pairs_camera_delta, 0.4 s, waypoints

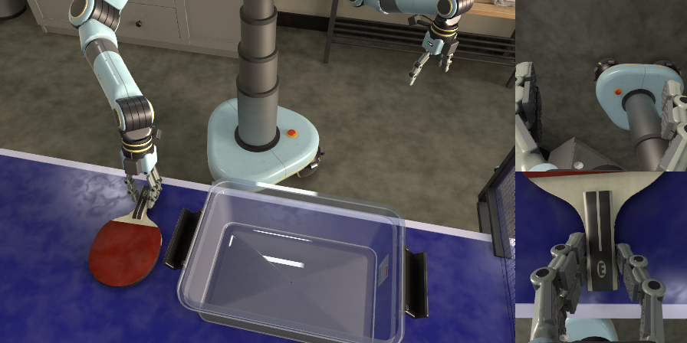R -273 66 1043, -5 82 57, -98 -14 11, 29. L 479 -275 1239, -1 61 79, -84 43 -34, 104. Camera 885, 1 -61 -79

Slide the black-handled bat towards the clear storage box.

R: position x=+3 y=-27 z=+23 rotation rx=+0.3 ry=-15.2 rz=-19.1 grip=-28 | L: position x=+0 y=+0 z=+0
